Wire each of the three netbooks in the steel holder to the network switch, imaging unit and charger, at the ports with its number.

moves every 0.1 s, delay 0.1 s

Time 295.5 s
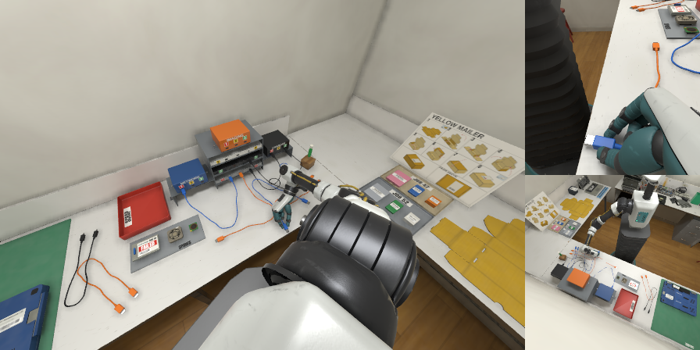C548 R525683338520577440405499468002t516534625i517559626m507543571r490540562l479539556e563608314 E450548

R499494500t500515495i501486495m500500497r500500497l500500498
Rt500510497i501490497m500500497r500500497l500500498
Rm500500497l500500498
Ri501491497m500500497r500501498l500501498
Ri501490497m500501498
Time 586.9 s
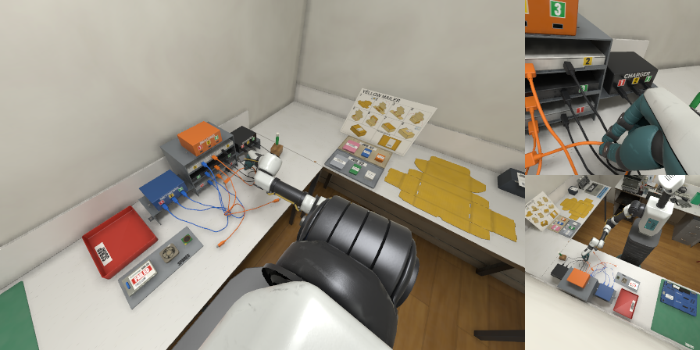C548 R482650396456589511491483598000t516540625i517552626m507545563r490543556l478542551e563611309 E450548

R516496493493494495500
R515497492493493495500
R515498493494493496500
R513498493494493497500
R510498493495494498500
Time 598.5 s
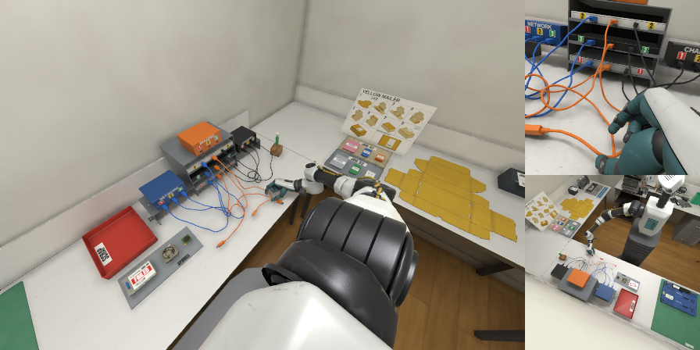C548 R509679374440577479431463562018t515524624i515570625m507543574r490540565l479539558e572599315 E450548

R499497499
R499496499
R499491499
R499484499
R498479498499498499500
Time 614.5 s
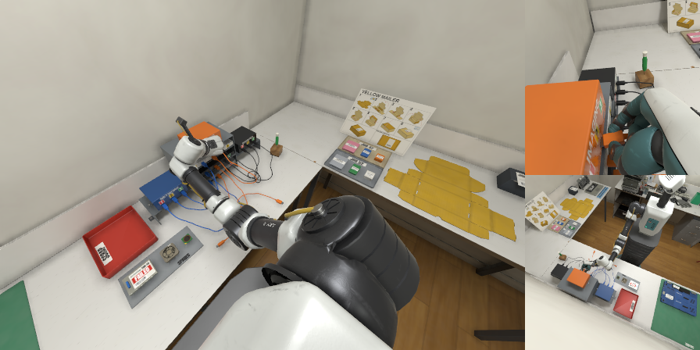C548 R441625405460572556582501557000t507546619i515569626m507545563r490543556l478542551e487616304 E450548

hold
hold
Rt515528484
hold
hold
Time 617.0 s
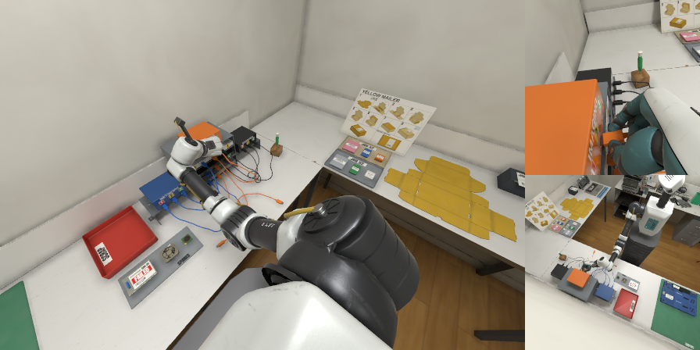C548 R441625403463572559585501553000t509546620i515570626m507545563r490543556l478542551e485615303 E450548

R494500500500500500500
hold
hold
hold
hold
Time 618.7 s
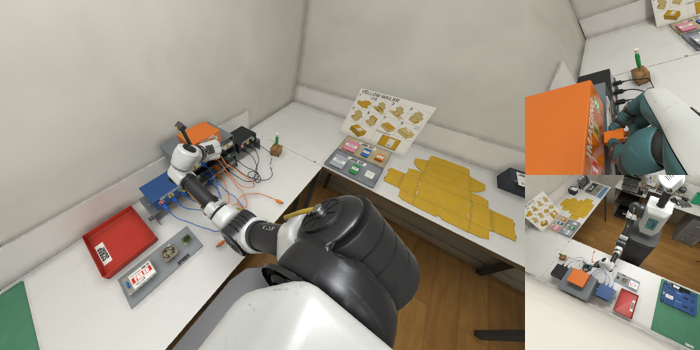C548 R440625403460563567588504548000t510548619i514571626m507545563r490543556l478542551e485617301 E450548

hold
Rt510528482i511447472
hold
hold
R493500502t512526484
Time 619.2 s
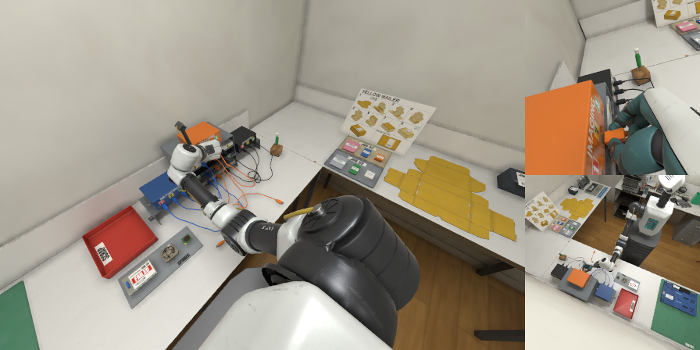C548 R440625403460563567588504548000t508549618i514572626m507545563r490543556l478542551e485617301 E450548

Rt512525485i511445471
hold
hold
hold
hold
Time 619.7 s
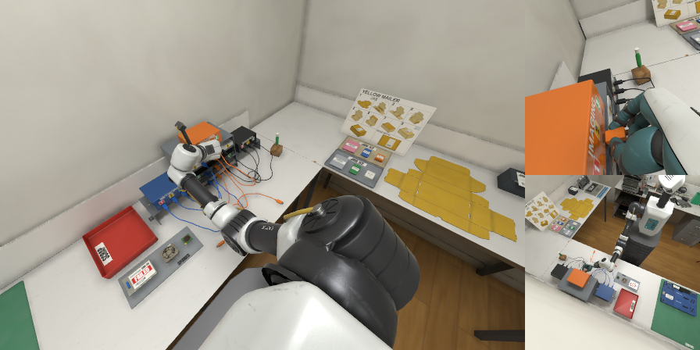C548 R440625403460563567588504548000t508550618i515573626m507545563r490543556l478542551e486617301 E450548

R492500502502499502500
R491500502504500504500
R490500503504499505500t513524485
R490500503503499505500
hold
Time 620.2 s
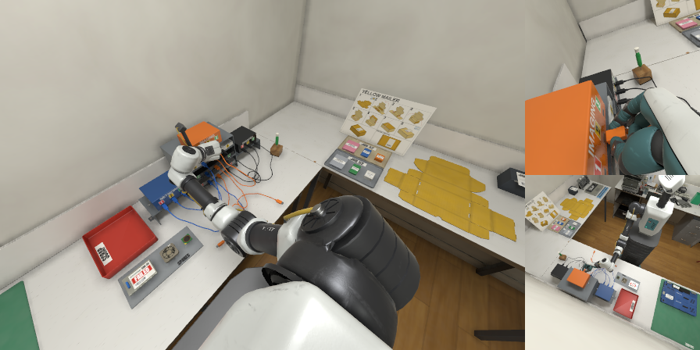C548 R439625403459559570588506547000t508551617i514574626m507545563r490543556l478542551e486617300 E450548

Rt512523485
R491500504501498501500
hold
R492500503
hold
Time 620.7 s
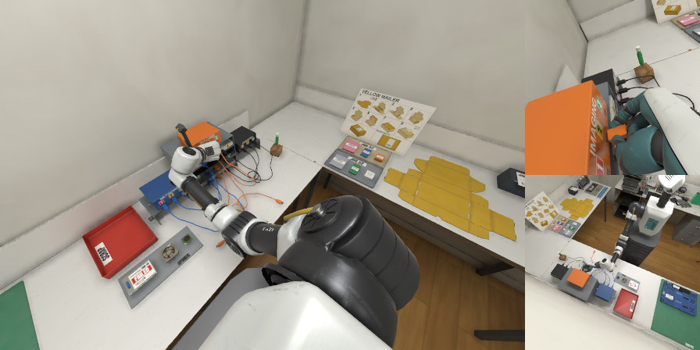C548 R439625404458557571588507547000t507553616i515575626m507545563r490543556l478542551e486618300 E450548

hold
hold
hold
R494500502500498499500t512518489i510445474
R497500502499497497500t511516491i509447476
R498500501499497496500t511515492i509448478
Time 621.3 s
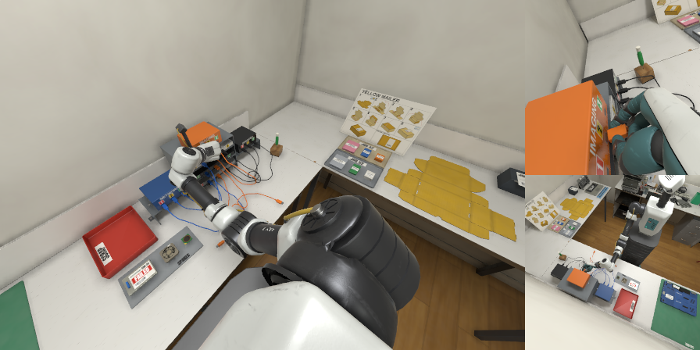C548 R439625403458557571588506547000t507553616i515575626m507545563r490543556l478542551e486618300 E450548

R500500500499497496500t511515492i508450479
Ri508451480
R498499501i507453480
Rt510517491i507455481
hold
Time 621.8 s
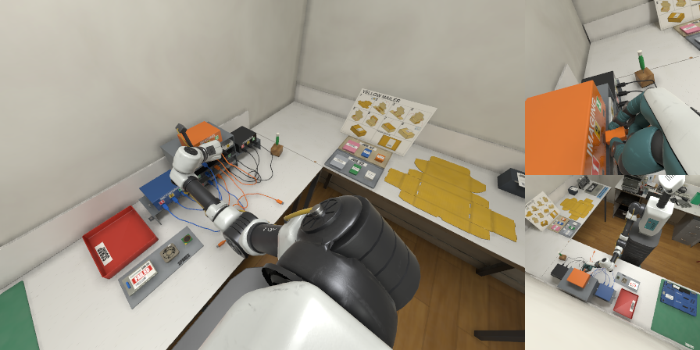C548 R440625403459560569587502549000t508550618i515572626m507545563r490543556l478542551e488618300 E450548

Ri506456482
R497499500500498500500t509512495i505463487
R498499500499496499500t509507498i504467490
R499499501498495499500t508505499i503472492
R499499501498494499500t508505499i503476494
R499499501498494499500t507505499i501479494
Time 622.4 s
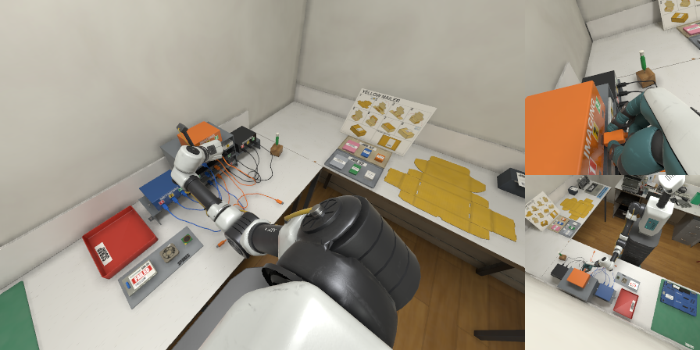C548 R441625403458562566585502552000t509545620i516569627m507545563r490543556l478542551e489619300 E450548

R499499500498494499500t507503500i502478494
R499499500499496499500i502479494
Rt506504499i503480494
R497499501500499500500i503482495
R497498501i503484495
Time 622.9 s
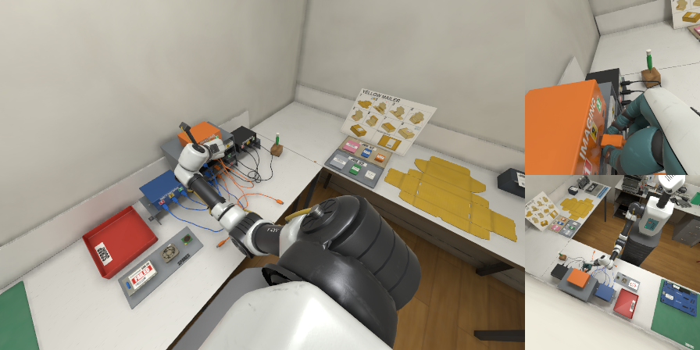C548 R442625403454564562581502558001t511539623i515565626m507545563r490543556l478542551e491620300 E450548

Rt504507498
R497498500
Ri502485496
Ri502486496
hold
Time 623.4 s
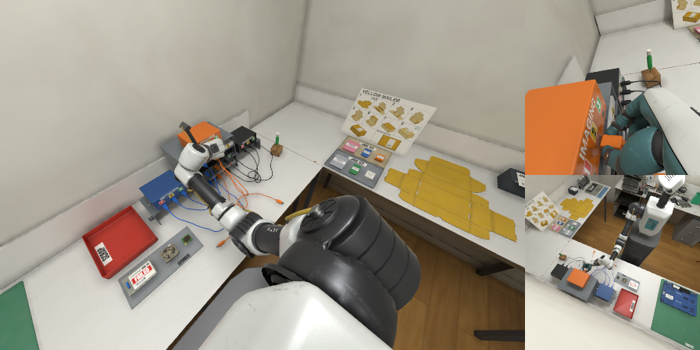C548 R442625403454564561581502558002t512537623i515564626m507545563r490543556l478542551e491620300 E450548

hold
hold
hold
hold
hold
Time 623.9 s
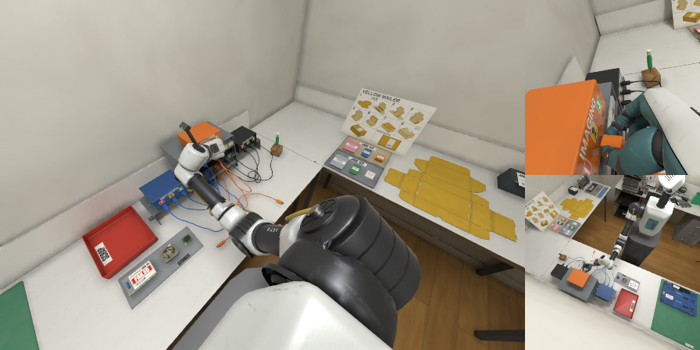C548 R442625403454564561581502558002t512537623i515564626m507545563r490543556l478542551e491620300 E450548

hold
hold
R498498501499498499500
R499498502498496499500
R500498503498496498500
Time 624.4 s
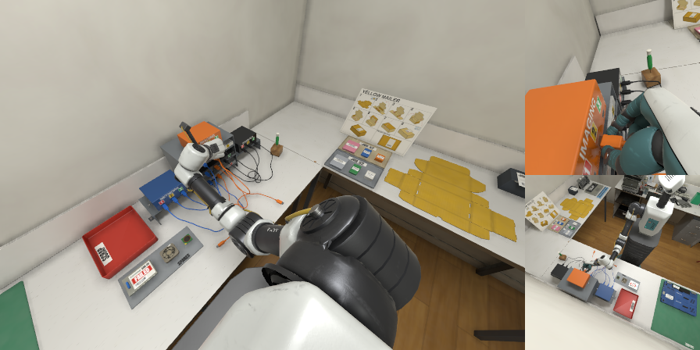C548 R442625403454565561581502559002t513537623i515564626m507545563r490543556l478542551e491620300 E450548

R500498503498496498500
hold
hold
hold
hold
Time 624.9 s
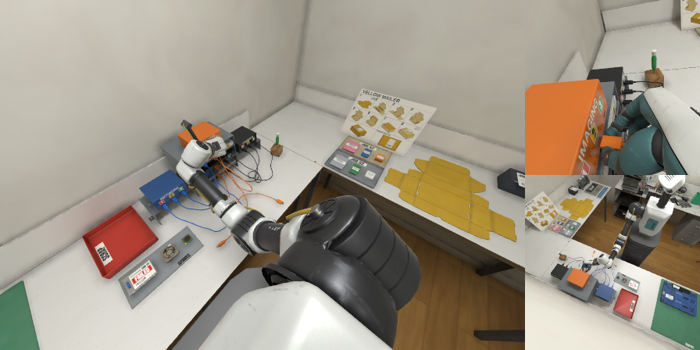C548 R443625403453568556578502563003t512536623i516563626m507545563r490543556l478542551e493620302 E450548

hold
R499499499500500500500
hold
Ri501488497
hold
hold
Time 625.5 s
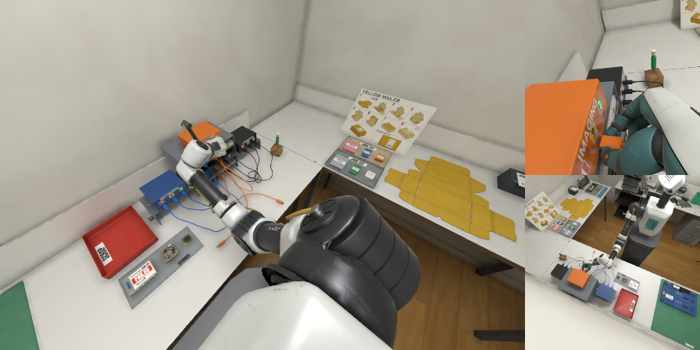C548 R443625403453568556578502563003t513536623i515563626m507545563r490543556l478542551e493620301 E450548

R500498499
hold
hold
hold
R499499499t501506498i501492498
Rt500501500i500498500
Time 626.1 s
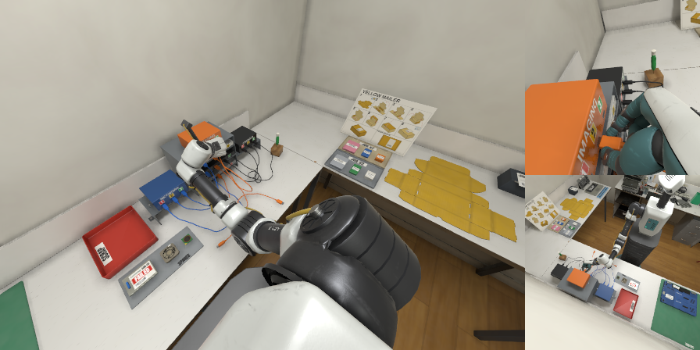C548 R443625403453568556578502563003t513536624i515563626m507545563r490543556l478542551e493620301 E450548

Rt500499500i500502500
Rt501496500i500503500
Rt501493500i500506499m500500501r500500501l500500501
Rt502489500i500509499m500498504r500500503l500498504
Ri500506499m499499507r500499504l500499503
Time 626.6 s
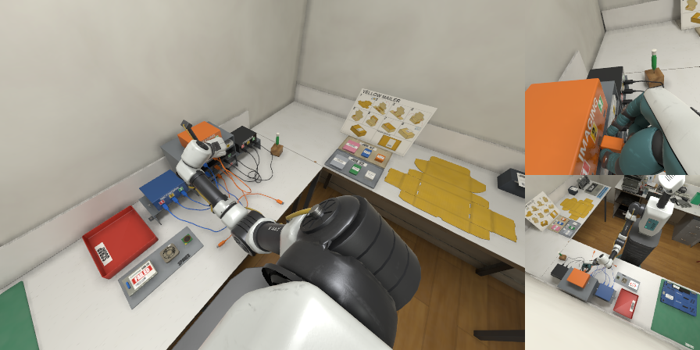C548 R443625403453568556578502563009t513532624i515567626m507545563r490543556l478542551e493620301 E450548

Rt501494501i500502500m499499507r500498507l501498505
Rm500500506r500499504l500500503
Rm500500504r499501503l500500503
Ri500499500r500500502l500500502
R500498500r500499503
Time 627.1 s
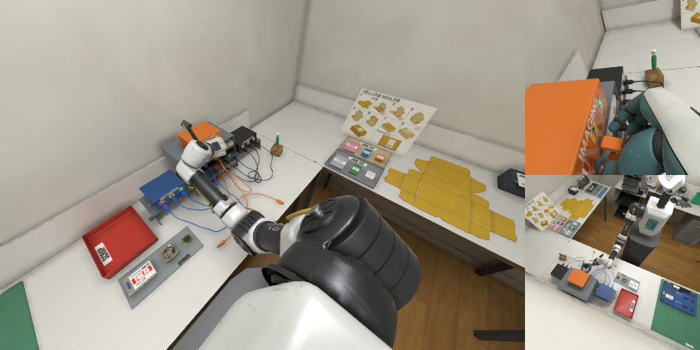C548 R443625403453568556578502563021t514522625i515572626m506543573r490542563l478540557e493620301 E450548

R499498500
Rm500500501l501500501
R501498498500499500500t502500500
R505499495500496499500
R509499493500493498500l500499501
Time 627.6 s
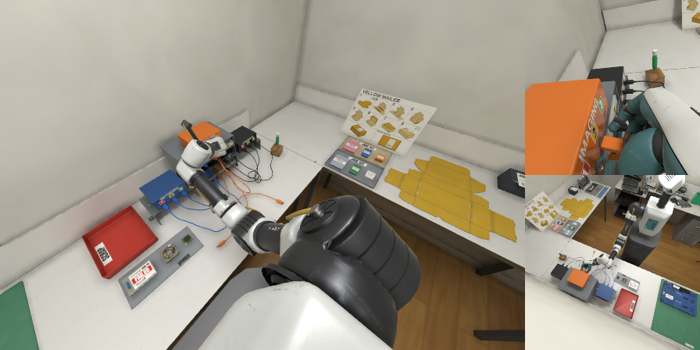C548 R443625403452568555576502565020t515522625i515572626m506543574r490540566l479540559e494620301 E450548

R512500492499491498500
R512499492499491498500
R511500492499491498500
R509500493500492498500
hold
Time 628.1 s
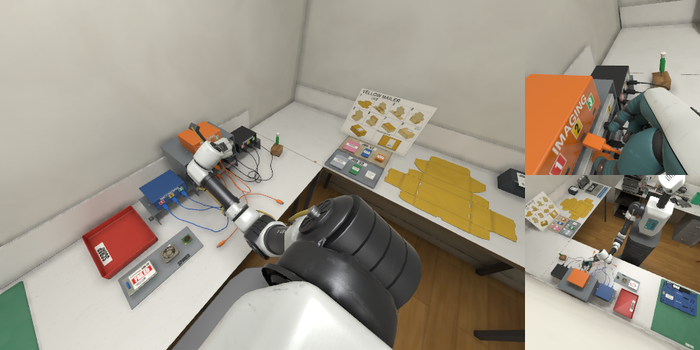C548 R448626399447571547567500575020t515522625i515572626m506543574r490540566l479539560e502624300 E450548

hold
hold
hold
R499499497t500506500i500494500
R499499495t499512500i500488500
R499499495t500513500i501487500
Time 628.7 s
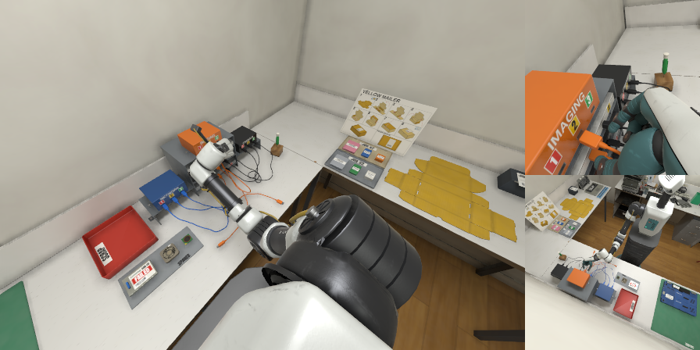C548 R449626398446571546565500576012t515527625i515566626m506543574r490540566l479539560e504625299 E450548

Rt500507498i501493498
Rt502521492i504479492m500500498r500500498l500501498
Rt500506498i501492498m500501500r500500499l500500499
Rt501513495i502486495m500500498r500500498l500500498
Rt500507498i500493498m500500497r500500498
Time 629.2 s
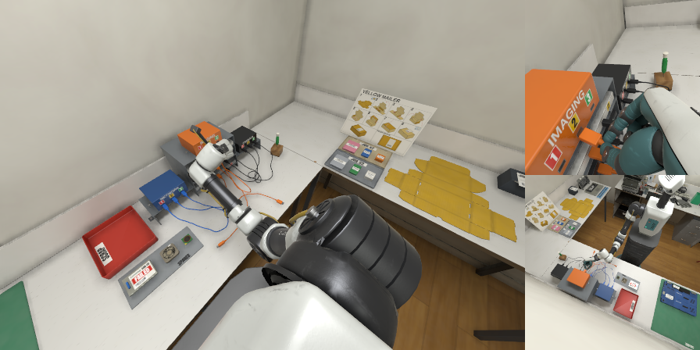C548 R448626398446571546565500576000t515539623i517553624m506543573r490540565l478539558e504625299 E450548

R498498500t500502500i500499500l501501498
R497498502
R496498503t501503500i500498500
R497498503t500496502i499506502m500500502r500500502l500500502
hold
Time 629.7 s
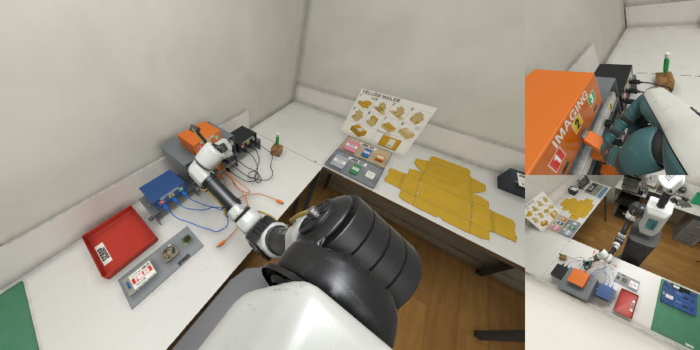C548 R447627399446571546565500576000t515540623i517552624m506543570r490540563l479540556e503625299 E450548

Rt500497501m500500502r500500502
Rm500500502r500500502l500500501
Rm500500502
Rl500499501
hold
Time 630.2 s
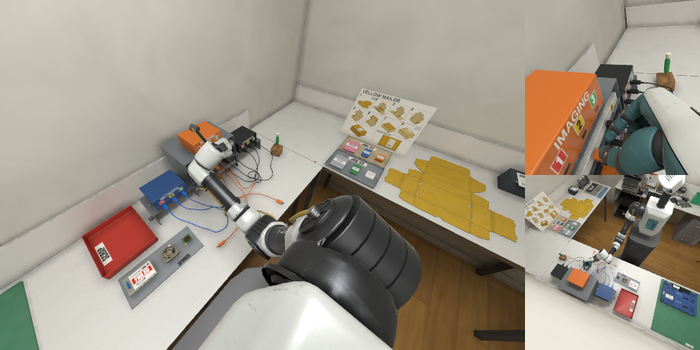C548 R447626399446571546565500576000t515536625i516557626m506543574r490540566l479540559e503624300 E450548

hold
hold
R508495492499500499500t500497500i499503500
R517493484498500498500t500488500i499511500
R522491480498500497500t500489500i499511500
R522493480498500497500
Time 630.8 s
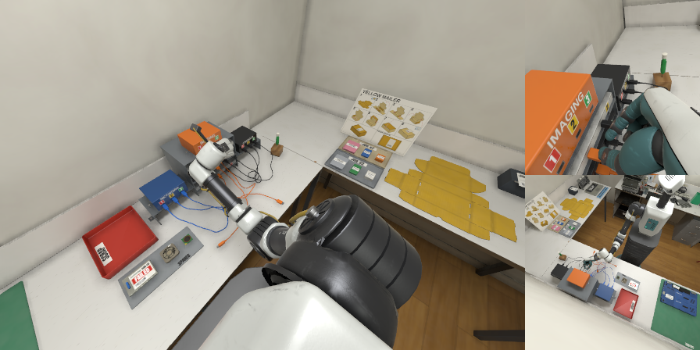C548 R450625397447572545565500576005t515532625i515561626m506543574r490540566l478539560e505625299 E450548

R520500480497500497500
R520509479496500496500
R520515478496500495500
R520516477496500495500
R518520478496500495500
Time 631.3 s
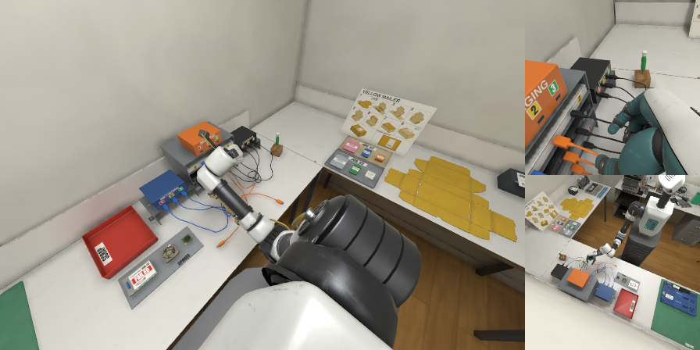C548 R461628387452578541565500576016t515525625i515569626m506543574r490540566l478539560e514629293 E450548

R515525479497500496500
R514529479497500496500
R512527480497500497500
R508517487498500498500
hold
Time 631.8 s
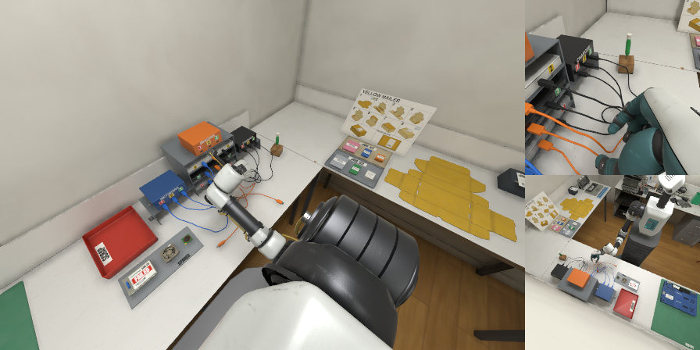C548 R470642375458584536565500576016t515525625i515569626m506543574r490540566l478539560e523633282 E450548

hold
hold
hold
hold
R498498499
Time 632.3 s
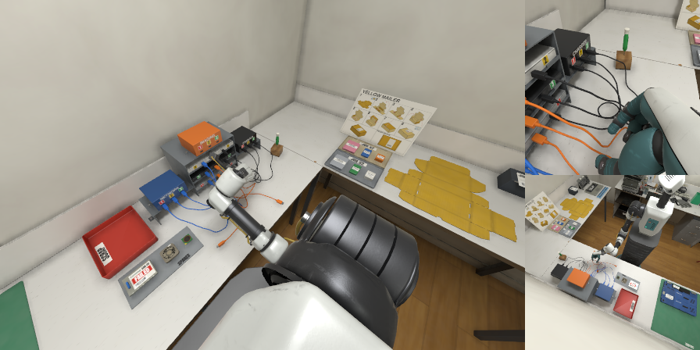C548 R470643375458584535565500576016t515525625i515569626m506543574r490540566l478539560e523633282 E450548

hold
hold
hold
R509509496499492499500
R518519492498485497500
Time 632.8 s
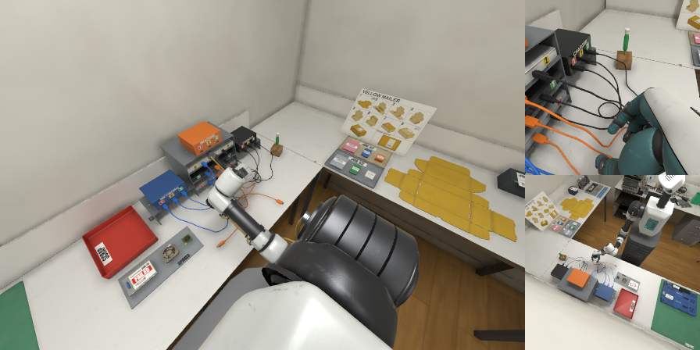C548 R470643375458584535564500577016t515525625i515569626m506543574r490540566l478539560e523633282 E450548

R525524490498482497500
R523522490499482497500
R516519492499483498500
R509516495499485498500
R505513497499486498500
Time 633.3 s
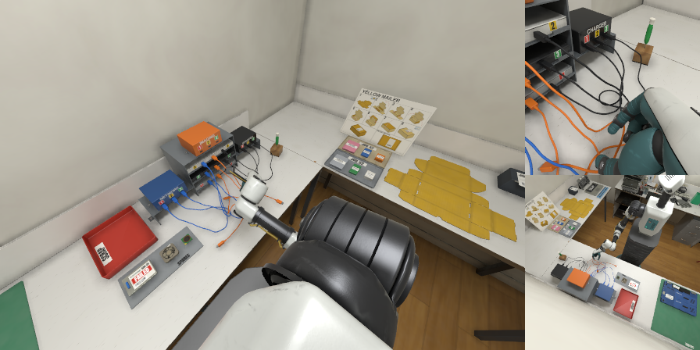C548 R480655370454587519538500592016t515525625i515569626m506543574r490540566l478539560e547630282 E450548

R504513498500486498500
R504514498500486498500
R505513497499487499500
R503508498499491499500
hold
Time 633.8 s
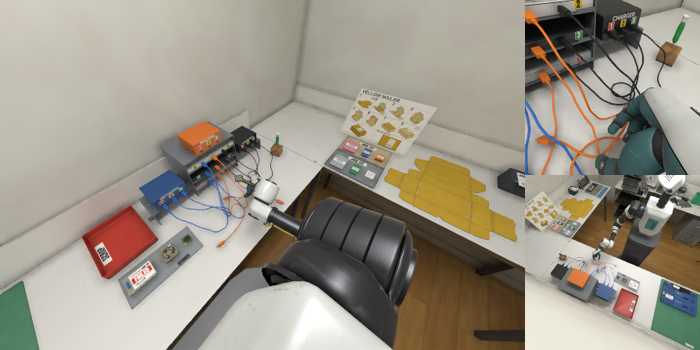C548 R483662369453588507516500599016t515525625i515569626m506543574r490540566l478539560e560624285 E450548

hold
hold
hold
R493503500501502501500t500506500i500494500
R486508500501504501500
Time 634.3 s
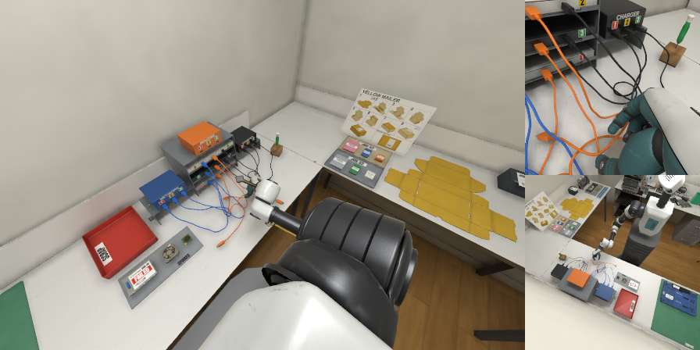C548 R482663369453588507515500599015t515526625i515568626m506543574r490540566l478539560e560625285 E450548

R482510500500505501500t500506500i500494500
R481509501500505501500t501506498i501494498r500500499
R482509501501505502500t502516495i503484495m500500497r500500497l501501498
R483511501501505502500t500504499i501495499m500500499r500500499l501500500
R486513500500504501500t500508498i501491498m500500498r500500498l500500498
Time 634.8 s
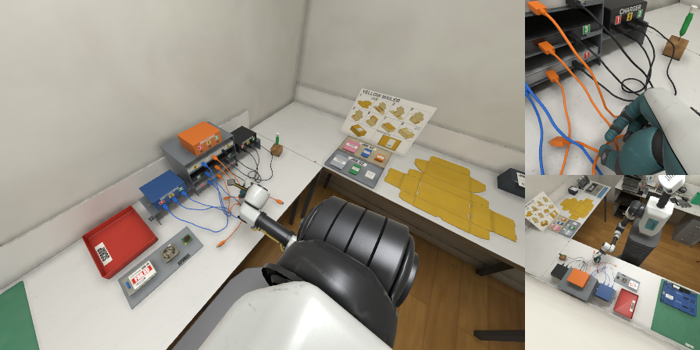C548 R474668370452587512523500597000t516540622i517553623m506543573r490540565l479539558e548630281 E450548

R489516501t499492503i498508503m500500502r500500502l500500501
R491517502500501500500t499493502l500500501
R493517501500501500500i499508502
R495510501
hold
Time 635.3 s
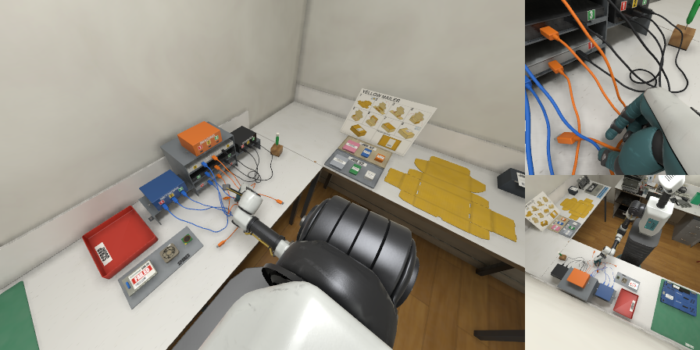C548 R469676370452587513526500597004t515533624i516561626m507543574r490540566l479539559e538633278 E450548

hold
hold
hold
R499500499499500496500
R499501499498499493500
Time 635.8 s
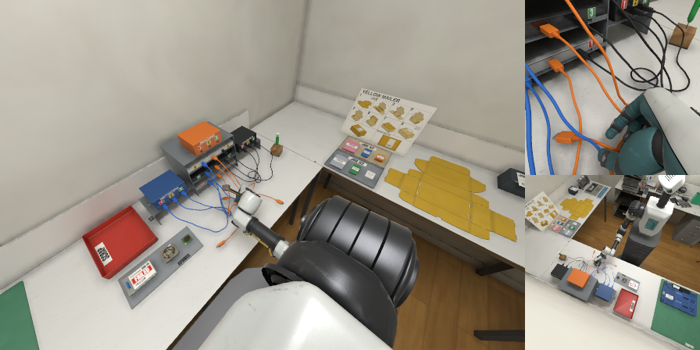C548 R469677371452587513526500597005t515533624i516561626m507543574r490540566l479539559e538633278 E450548

R498502500498499492500
R498502500498499492500
hold
hold
hold
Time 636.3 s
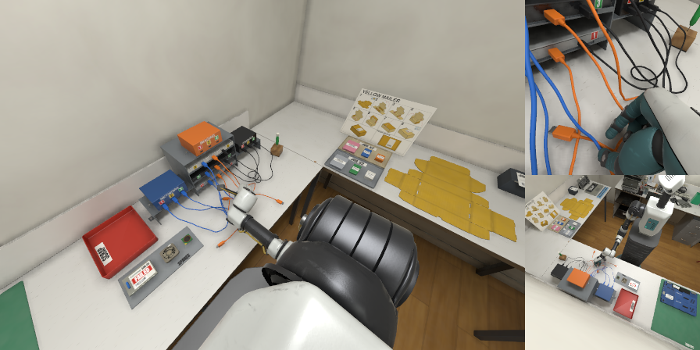C548 R469678371462592509525500597005t515533624i516561626m507543574r490540566l479539559e533633279 E450548

hold
hold
R502489500500497499500t500494500i499506500
R505479500500494499500
R507473500500492499500t500495500
R508474500500492499500
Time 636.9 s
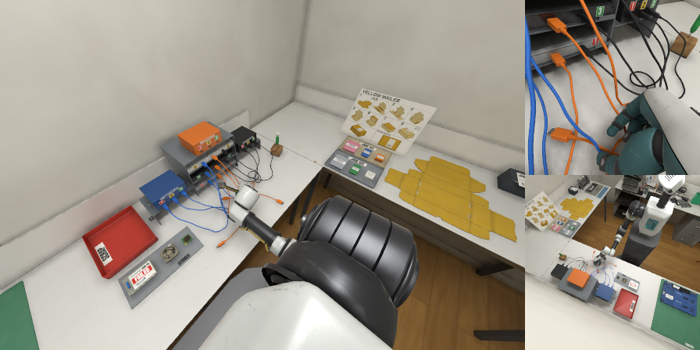C548 R471673371462592508520500598012t515528624i515566626m507543575r490540566l479539559e536633281 E450548

R509479501500489499500
R510485503500486499500
R511488505500484500500
R511488505500484500500
R510488505500484500500
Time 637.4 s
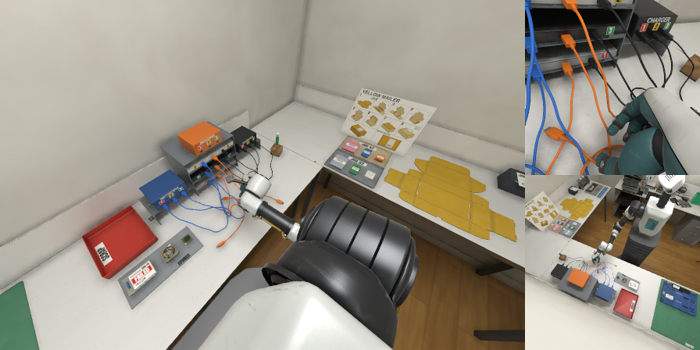C548 R476665372462593499497500600014t515527624i515567626m507543575r490540566l479539559e550628289 E450548

R510488505500484500500
R511489505500484500500
R510489504500484500500
R508492505500483500500
R507496505500482499500
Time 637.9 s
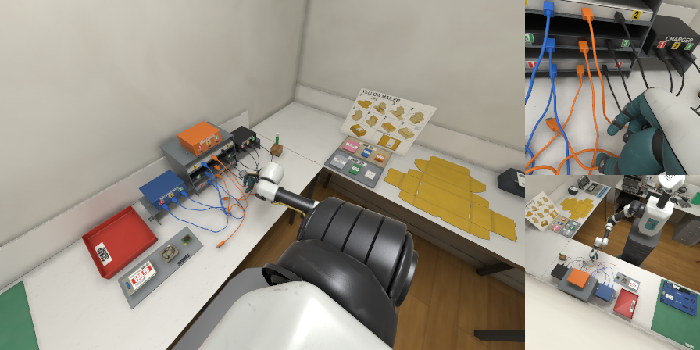C548 R481660374464593489469500595014t515527624i515567626m507543575r490540566l479539559e566614301 E450548

R507499505501482499500
R506499505501482499500
R507499506501482499500
R506498506500482499500
R506498505500482499500
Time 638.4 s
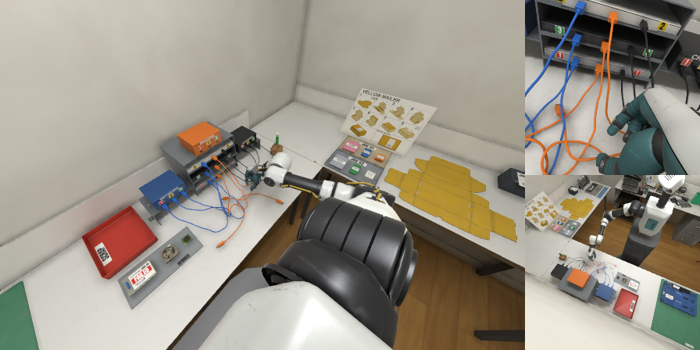C548 R485660377471594479440499580014t515527624i515567626m507543575r490540566l479539559e572602312 E450548

R505498504501483499500
R503498502501489499500
R501498500
hold
R499499499500500500500
